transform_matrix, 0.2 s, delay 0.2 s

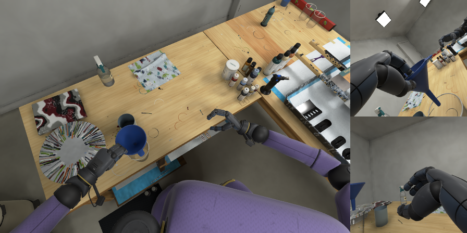R 465 87 239, -29 87 -39, 66 48 58, 34, tips 17 16 105, 26 65 107, 7 65 107. L 250 398 275, 63 -26 -73, -68 27 -68, 0, tips 17 -33 105, 26 -47 106, 7 -47 106. Camera 158 209 906, 40 5 -91, 23 -97 5
right matrix: -0.690 0.662 -0.293 0.465 0.088 0.479 0.874 0.087 0.719 0.577 -0.388 0.239; gripper: 0.034; thumb: 0.017 0.016 0.105; index: 0.026 0.065 0.107; middle: 0.007 0.065 0.107
left matrix: -0.375 -0.678 0.632 0.250 -0.927 0.270 -0.260 0.398 0.006 -0.684 -0.730 0.275; gripper: 0.000; thumb: 0.017 -0.033 0.105; index: 0.026 -0.047 0.106; middle: 0.007 -0.047 0.106

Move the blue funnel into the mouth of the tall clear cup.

right matrix: -0.690 0.662 -0.293 0.465 0.088 0.479 0.874 0.087 0.718 0.577 -0.388 0.240; gripper: 0.033; thumb: 0.017 0.016 0.106
left matrix: -0.376 -0.693 0.615 0.249 -0.926 0.274 -0.258 0.397 0.011 -0.667 -0.745 0.228; thumb: 0.018 -0.049 0.099; index: 0.026 -0.036 0.100; middle: 0.007 -0.041 0.103
